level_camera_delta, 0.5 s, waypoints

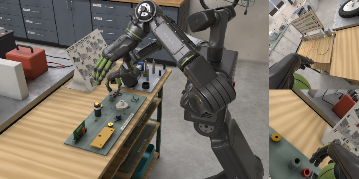R -131 882 1482, 0 100 -1, -96 0 29, 33, tips 15 23 124, 24 71 126, 6 71 126, -10 40 66, -21 39 60. L -65 432 816, 0 100 -1, 95 0 30, 96, tips 15 12 123, 21 -106 124, 4 -106 125, -13 -107 122, -28 -104 102. Base. Camera 939, -1 51 86, 100 1 0

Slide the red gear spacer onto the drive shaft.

R500527500500500500501t500500500i500500500m500500500r500500500l500500500 L500500500 B500500500
